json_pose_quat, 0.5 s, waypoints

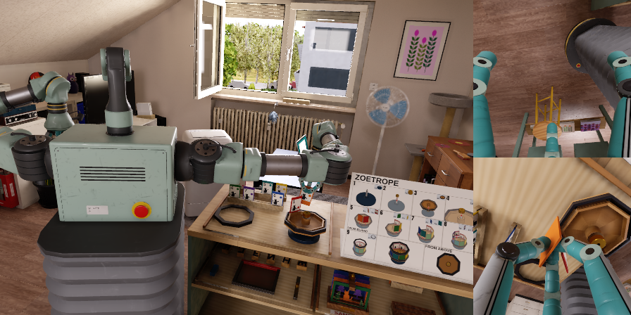R 332 -625 1039, 5 11 -99, -92 39 0, 0, tips 0 -10 146, 6 4 145, -6 4 146. L 355 280 1162, 0 0 -100, 0 -100 0, 142, tips 0 82 147, 71 -41 147, -71 -41 147. Base. Camera -808 -203 1588, 93 -11 -34, -10 -99 6
{"right": {"position": [0.332, -0.625, 1.039], "rotation": [0.052, -0.552, 0.832, 0.033], "gripper": 0.000, "thumb": [0.000, -0.010, 0.146], "index": [0.006, 0.004, 0.145], "middle": [-0.006, 0.004, 0.146]}, "left": {"position": [0.355, 0.280, 1.162], "rotation": [0.000, 1.000, 0.000, -0.001], "gripper": 0.142, "thumb": [0.000, 0.082, 0.147], "index": [0.071, -0.041, 0.147], "middle": [-0.071, -0.041, 0.147]}, "base": [0.000, 0.000, 0.000]}

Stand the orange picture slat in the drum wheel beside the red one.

{"right": {"position": [0.303, -0.633, 1.033], "rotation": [0.055, -0.553, 0.830, 0.035], "thumb": [0.000, 0.002, 0.140], "index": [-0.009, -0.006, 0.135], "middle": [0.009, -0.005, 0.135]}}
